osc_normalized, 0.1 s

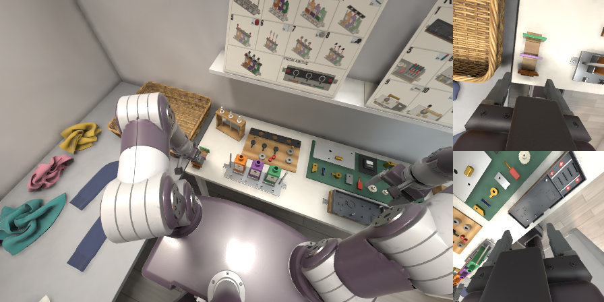R 376 -393 216, 1 0 -100, -53 -85 -1, 74. L 316 307 89, 22 -1 -97, -2 -100 0, 72. Base. Camera 4 24 822, 47 18 -86, 36 -93 0

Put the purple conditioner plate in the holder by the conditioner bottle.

[0.000, 0.000, 0.000, 0.000, 0.000, 0.000, -0.57, -0.003, -0.002, -0.039, 0.000, 0.000, 0.000, -0.53, 0.000, 0.000, 0.000]
